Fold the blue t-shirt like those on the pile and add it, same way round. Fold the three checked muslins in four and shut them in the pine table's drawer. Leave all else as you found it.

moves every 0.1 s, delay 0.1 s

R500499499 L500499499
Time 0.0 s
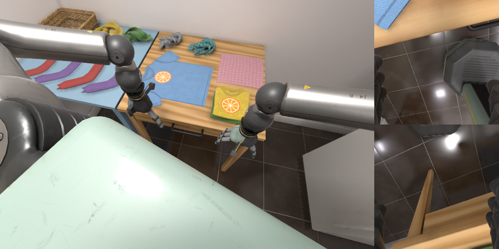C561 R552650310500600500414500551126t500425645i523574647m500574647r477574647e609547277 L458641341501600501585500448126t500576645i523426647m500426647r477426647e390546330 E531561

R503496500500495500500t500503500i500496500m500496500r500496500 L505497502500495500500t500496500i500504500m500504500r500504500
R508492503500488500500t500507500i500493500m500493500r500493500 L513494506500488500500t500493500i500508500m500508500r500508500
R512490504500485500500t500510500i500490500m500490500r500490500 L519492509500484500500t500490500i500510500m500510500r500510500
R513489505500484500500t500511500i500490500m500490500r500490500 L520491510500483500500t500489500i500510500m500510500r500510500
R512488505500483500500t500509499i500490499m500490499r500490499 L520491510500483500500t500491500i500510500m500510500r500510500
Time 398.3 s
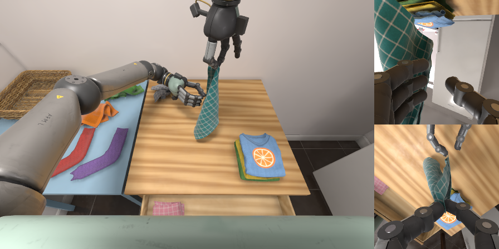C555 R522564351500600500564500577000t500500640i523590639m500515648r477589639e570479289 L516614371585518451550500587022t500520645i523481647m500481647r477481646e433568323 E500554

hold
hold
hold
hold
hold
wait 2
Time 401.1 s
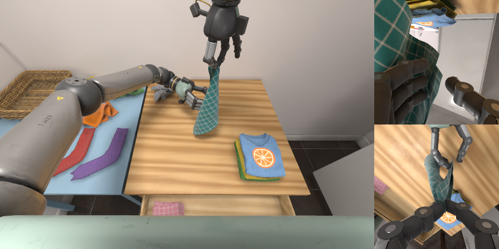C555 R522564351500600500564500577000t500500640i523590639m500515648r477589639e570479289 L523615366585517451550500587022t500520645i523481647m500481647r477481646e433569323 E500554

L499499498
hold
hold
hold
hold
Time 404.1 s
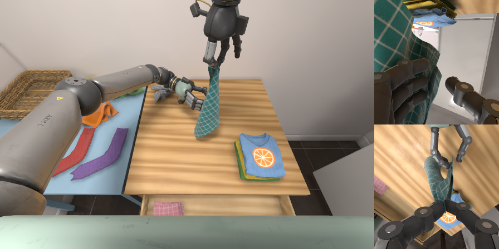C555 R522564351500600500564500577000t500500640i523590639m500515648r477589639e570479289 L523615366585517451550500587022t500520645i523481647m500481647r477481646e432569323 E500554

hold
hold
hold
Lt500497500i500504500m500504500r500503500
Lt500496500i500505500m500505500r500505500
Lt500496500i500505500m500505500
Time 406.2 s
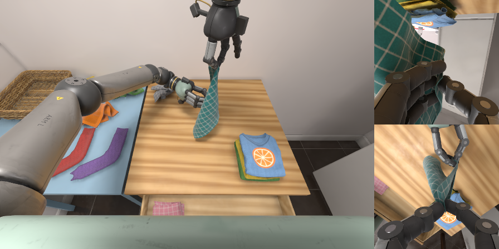C555 R522564351500600500564500577000t500500640i523590639m500515648r477589639e570479289 L523615366585517451550500587000t500510646i523503645m500493649r477500646e432569323 E500554

hold
hold
hold
hold
hold
hold
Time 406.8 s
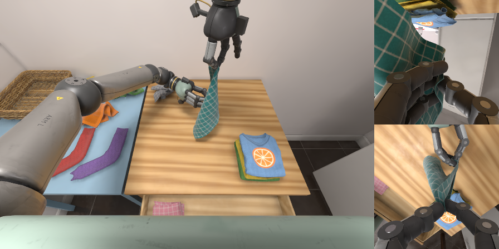C555 R522564351500600500564500577000t500500640i523590639m500515648r477589639e570479289 L523615366585517451550500587000t500510646i523504644m500493649r477501646e432569323 E500554

hold
hold
hold
hold
hold
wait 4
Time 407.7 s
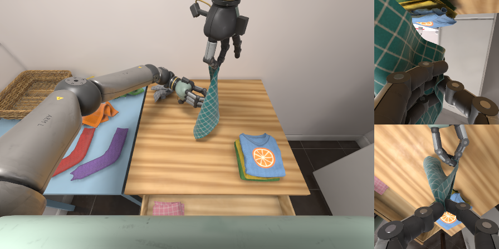C555 R522564351500600500564500577000t500500640i523590639m500515648r477589639e570479289 L523615366585517451550500587000t500510646i523504644m500493649r477501646e432569323 E500554

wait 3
Lt500492496i500497501m500508496r500500499
Lt500501498i500488502m500499498r500490501
Lt500509499i500480502m500490498r500484501
Lt500511500i500480502m500488499r500483501
Lt500510500i500486501m500489499r500487500
Lm500494500r500493500
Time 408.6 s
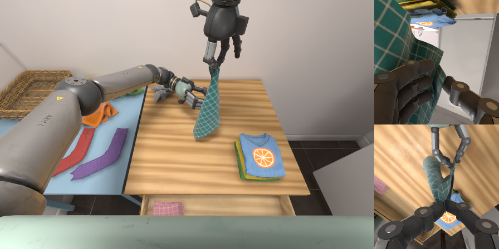C555 R522564351500600500564500577000t500500640i523590639m500515648r477589639e570479289 L523615366585517451550500587015t500517645i523486647m500484647r477486646e432569323 E500554

Lm500498500
Lt500501500
hold
hold
hold
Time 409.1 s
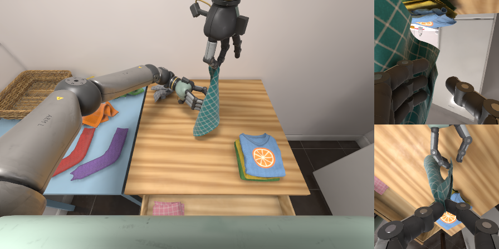C555 R522564351500600500564500577000t500500640i523590639m500515648r477589639e570479289 L523615366585517451550500587022t500521645i523481647m500481647r477481646e432569323 E500554

hold
hold
hold
L496498501
L491497503
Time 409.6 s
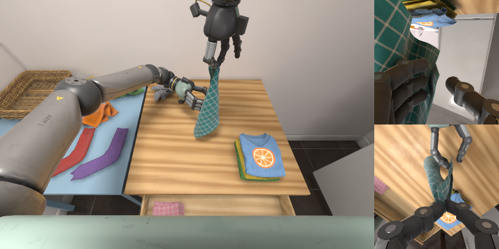C555 R522564351500600500564500577000t500500640i523590639m500515648r477589639e570479289 L523615366585517451550500587022t500521645i523481647m500481647r477481646e432569323 E500554

L488496505
L488496505
L489497505
L489497505
L492497502
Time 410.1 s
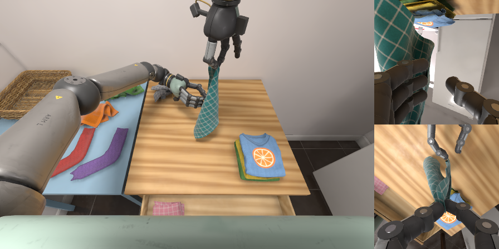C555 R522564351500600500564500577000t500500640i523590639m500515648r477589639e570479289 L517614369585517451550500587022t500521645i523481647m500481647r477481646e432568323 E500554

hold
hold
hold
hold
hold
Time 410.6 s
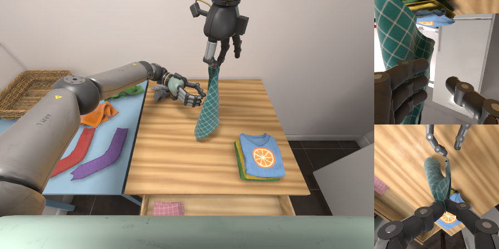C555 R522564351500600500564500577000t500500640i523590639m500515648r477589639e570479289 L515614370585517451550500587022t500521645i523481647m500481647r477481646e432568323 E500554

R500499499500501500500 L499499499
R500499499500508500500 L496499502500499500500
R500500499500515500500 L492498504500497500500
R500500499501517500500 L489498505500497500500
R500499498501518500500 L488498505500497500500
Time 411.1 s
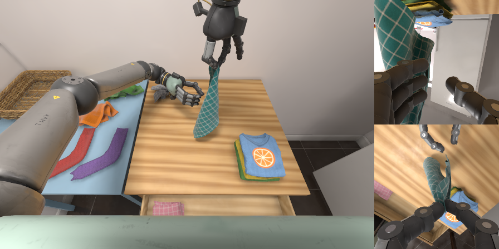C555 R522564351500600500575500566000t500500640i523590639m500515648r477589639e571480290 L513614372587517453548500588022t500521645i523481647m500481647r477481646e431568323 E500554

R500499498500518500500 L489498505500497501500
R500500498500518500500 L490498505500497501500
R500500499500518500500 L490498505500497500500
R500499499500518500500 L490498505500497500500
R500499499500518500500 L490498504500497500500
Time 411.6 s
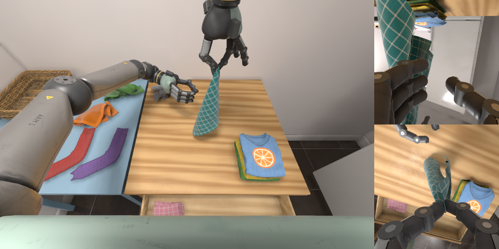C555 R521564351500600500593500537000t500500640i523590639m500515648r477589639e572482292 L507613376589517458543500590022t500521645i523481647m500481647r477481646e427568323 E500554

R501500498500518500500 L490498502501497500500
R500500498500518500500 L490499498501497500500
R500499498500518500500 L490499495500496500500
R500499499500517500500 L491499493500496500500
R500499499500517500500 L491499493500496500500
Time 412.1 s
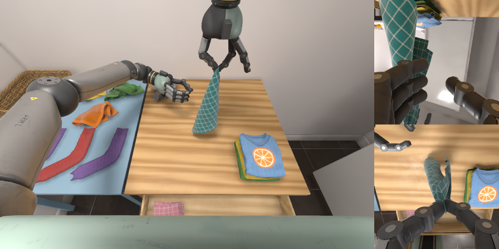C555 R521564351500600500600500503000t500500640i523590639m500515648r477589639e574484294 L502613377592517464537500593022t500521645i523481647m500481647r477481646e419567321 E500554

R500499499500518500500 L492499493500496500500
R501499498500518500500 L492499493500497500500
R501500498500518500500e498501501 L491499494500497500500
R501500498500518500500e496498498 L492498494500496500500
R500499498500517500500 L493498493500496500500
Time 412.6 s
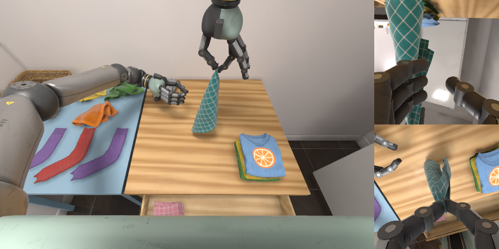C555 R521564351500600500595500468000t500500640i523590639m500515648r477589639e574485295 L497613374594517470530500595022t500521645i523481647m500481647r477481646e408567317 E500554

R500499499500518500500 L493499493500496500500
R501500499500518500500 L494500494500496500500
R501499499500518500500e498500501 L496500493500497500500
R502499499500518500500e497497498 L497499493500497500500
R501499498500518500500 L496498493500496500500
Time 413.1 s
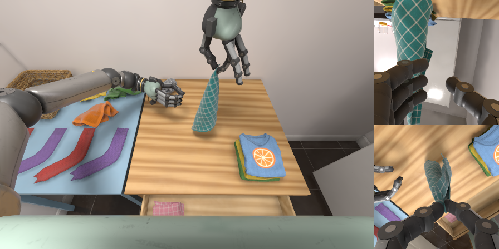C555 R521564351500600500578500438000t500500640i523590639m500515648r477589639e574485295 L493613371596517477523500597022t500521645i523481647m500481647r477481646e399568312 E500554

R500499498500517500500 L496498493500496501500
R501500499500517500500 L496499493500496501500
R501500499500518500500e498500500 L496499493500496500500
R501499499500518500500e496497497 L497499493500497500500
R501499498500518500500 L497499493501497500500
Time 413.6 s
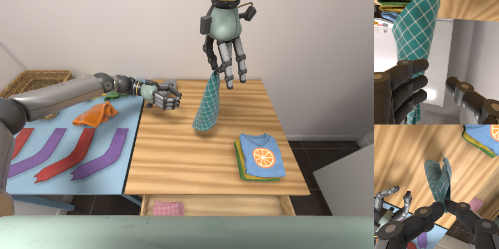C555 R521564351500600500553500415000t500500640i523590639m500515648r477589639e574485295 L491613368597518485516501599022t500521645i523481647m500481647r477481646e391569306 E500554

R501499498501518500500 L497499493501496500500
R501500499500518500500 L498499493500496500500
R501500499500517500500e497500500 L499499493500496500500
R501500499500517500500e496497497 L499500493500496500500
R501499498500518500500 L498499493500496500500
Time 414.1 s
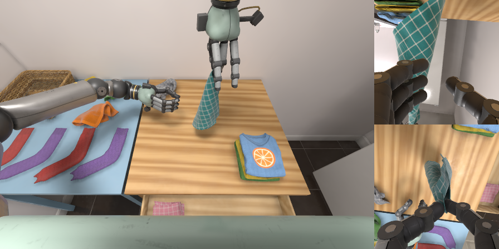C555 R521564351500600500521500402000t500500640i523590639m500515648r477589639e574485295 L489613365598518492508500600022t500521645i523481647m500481647r477481646e385570301 E500554

R501498498500518500500 L499498493500497500500
R501499499500518501500 L499499494500497500500
R502500499500518501500e498500500 L499500494500496500500
R502500499500518500500 L499499493500496500500
R501499498500518500500e496499500 L499498493500496500500
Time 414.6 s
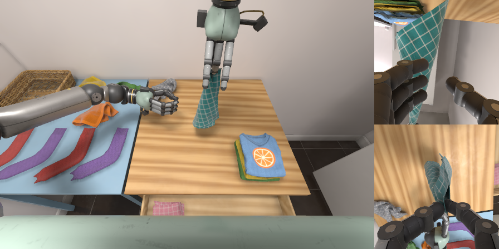C555 R522564351500600500486500401000t500500640i523590639m500515648r477589639e575485295 L488613362598518499501500600022t500521645i523481647m500481647r477481646e380571296 E500554

R500499498500517500500 L499499493500496500500
R501499498500517500500e497500501 L500500493500496500500
R501499499500518500500e497498499 L500499494500496500500
R501499499500518500500 L500499494500497500500
R502500499500516500500 L499500494500497500500
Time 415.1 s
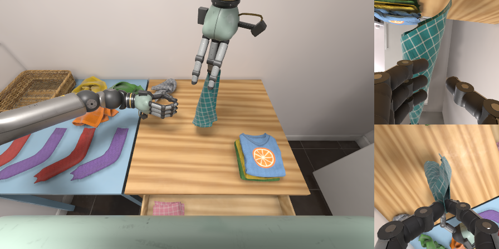C555 R521564351500600500453500412000t500500640i523590639m500515648r477589639e574484295 L488613360598518506493500600022t500521645i523481647m500481647r477481646e376572291 E500554

R502500499500510500500 L500499496
L501499498501499500500
hold
hold
hold
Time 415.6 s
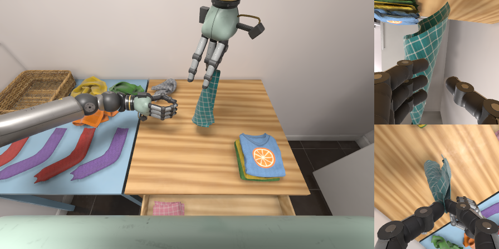C555 R521564351500600500443500418000t500500640i523590639m500515648r477589639e574485295 L487613358598518509491500600022t500521645i523481647m500481647r477481646e375572289 E500554

L501499499
hold
L502499500
hold
L502499499
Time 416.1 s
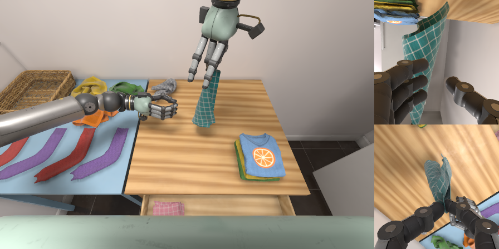C555 R521564351500600500443500418000t500500640i523590639m500515648r477589639e574485296 L487613359598518509491500600022t500521645i523481647m500481647r477481646e375572289 E500554

hold
hold
R501499499500508500500 L500499496500498500500
R501499499500516500500e498499499 L500499494500497500500
R501500498500518500500e497497497 L500500494500496500500
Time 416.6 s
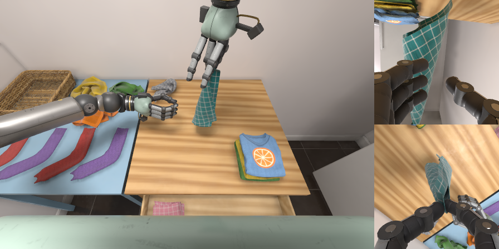C555 R521564351500600500436500423000t500500640i523590639m500515648r477589639e574485296 L487613358598517511489500599022t500521645i523481647m500481647r477481646e374572288 E500554

R501499498501518500500 L500499493500496500500
R502499498500518500500 L500499494500496500500
R502500499500518501500 L501499494500496500500
R501500499500518501500e498500500 L502500494500497500500
R501500499500518500500e494497497 L501499494500497500500
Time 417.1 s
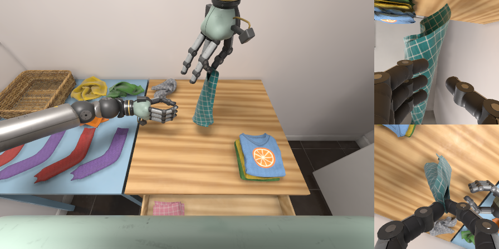C555 R521564351499600500414500449000t500500639i523590639m500515648r477589639e575485296 L487613355597517518482500598022t500521645i523481647m500481647r477481646e372572284 E500554

R501499498500518500500 L501498494500496500500
R501499498500518500500 L501499494500496500500
R501499499500518500500 L502499494500496500500
R501499499500517500500e497499500 L501499494500496501500
R502500499500518500500e496496497 L501499494501496501500
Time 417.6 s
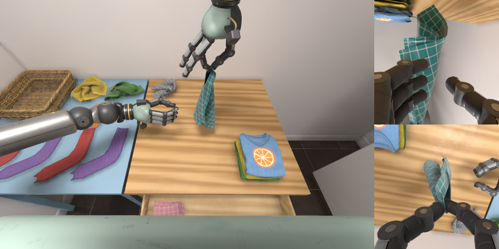C555 R521564351500600500402500482000t500500639i523590639m500515648r477589639e575485296 L487613353595517525475500597022t500521645i523481647m500481647r477481646e370572280 E500554

R501499498500518500500 L501499494501497500500
R501499498500518500500 L502500494500497500500
R502500499500518500500 L502500495500496500500
R502500500500518501500e499500500 L502499495500496500500
R501499499500518501500 L503499495500497500500
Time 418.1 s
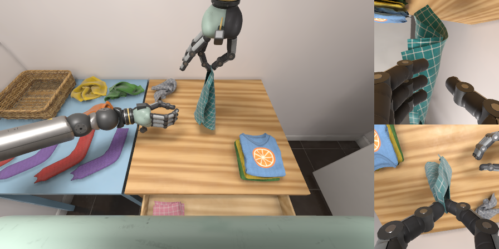C555 R521564351500600500401500516000t500501639i523590639m500515648r477589639e575485296 L487613350593518531468500595022t500521645i523481647m500481647r477481646e368573277 E500554

R501498498500517500500e497499499 L503499495500497500500
R501499498500517500500 L502499494500497500500
R501499498501518500500 L502499495500497500500
R501500499500518500500e498501501 L502499495500497500500
R501500499500518500500e495497498 L503499495500497500500
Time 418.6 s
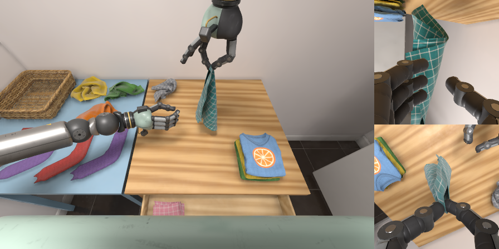C555 R522564351500600501411499546000t500501639i523590639m500515648r477589639e575485296 L488613349591518536463500593022t500521645i523481647m500481647r477481646e367573275 E500554

R501499499500518500500 L502500496500497500500
R501499498500518500500 L502499496500497500500
R502500499500518500500 L503499497
R502499499500517500500e498500500 L503499497501498500500
R501499499500517500500e497497497 L503499497501497500500
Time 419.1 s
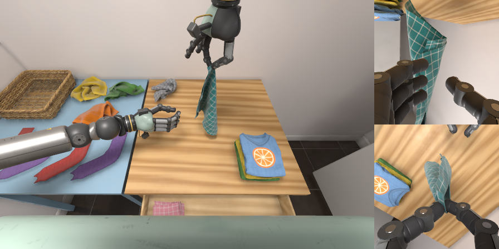C555 R522564352500600500434500575000t500501639i523590639m500515648r477589639e575485296 L489613347589518541458500591022t500521645i523481647m500481647r477481646e367573274 E500554

R501499498500518500500 L503499496500497500500
R501499498500518500500 L503500496500498500500
R501500499500518501500e500503503 L503500497500498500500
R501500499500517501500 L503499498500498500500
R502499498500510500500
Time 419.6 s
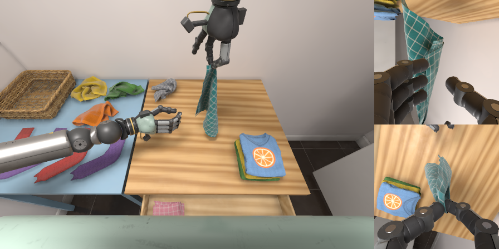C555 R521564351499600500464500593000t500501639i523590639m500515648r477589639e575485296 L490613346587517545454500589022t500521645i523481647m500481647r477481646e367574273 E500554

hold
hold
hold
hold
hold
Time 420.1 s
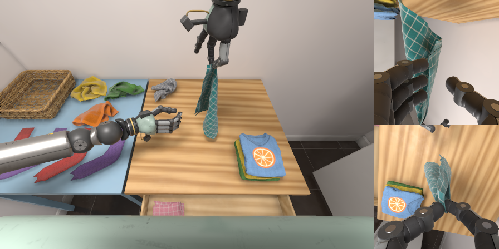C555 R522564351500600500469500595000t500501639i523590639m500515648r477589639e575486296 L490613346587517546453500588022t500521645i523481647m500481647r477481646e367575273 E500554

hold
hold
hold
hold
hold
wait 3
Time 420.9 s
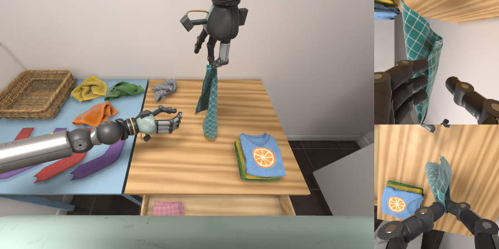C555 R522564351500600500469500595000t500501639i523590639m500515648r477589639e575486296 L490613346587517546453500588022t500521645i523481647m500481647r477481646e367575273 E500554

hold
hold
hold
hold
hold
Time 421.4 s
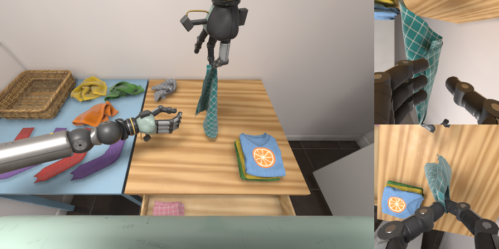C555 R522564351500600500469500595000t500501639i523590639m500515648r477589639e575486296 L490613346587517546453500588022t500521645i523481647m500481647r477481646e367575273 E500554

hold
hold
hold
L507499495500494500500
L512499491501489500500
L513498488501488500500
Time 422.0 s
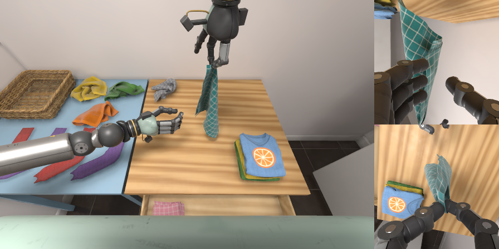C555 R522564351500600500469500595000t500501639i523590639m500515648r477589639e575486296 L492613345584517551448500586022t500521645i523481647m500481647r477481646e367576273 E500554

L513498489501488499500
L513498490501487499500
L513499491501487500500
L515500497501487500500
L517501505501488499500
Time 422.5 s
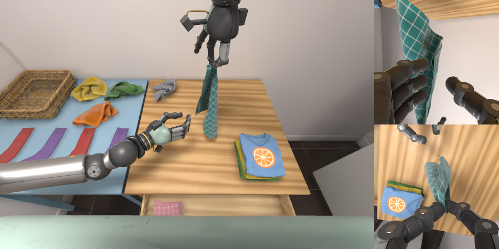C555 R522564351500600500469500595000t500501639i523590639m500515648r477589639e575486296 L497612341572516568431499573022t500521645i523481647m500481647r477481646e373587274 E500554

L519502509501488499500
L518502509501488499500
L511501505501492499500
Le509505504
hold
